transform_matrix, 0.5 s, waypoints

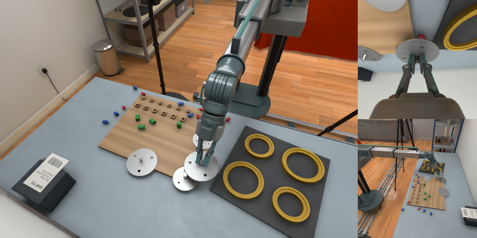R 1065 -3 77, 46 -3 -89, 6 100 0, 11. Base. Camera 1369 97 633, -58 -32 -75, -41 91 -7
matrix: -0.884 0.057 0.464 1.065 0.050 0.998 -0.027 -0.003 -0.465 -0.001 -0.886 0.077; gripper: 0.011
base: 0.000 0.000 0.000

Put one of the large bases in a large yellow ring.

matrix: -0.883 0.072 0.464 1.048 0.064 0.997 -0.034 0.114 -0.465 0.000 -0.885 0.073; gripper: 0.000
base: 0.000 0.001 0.000
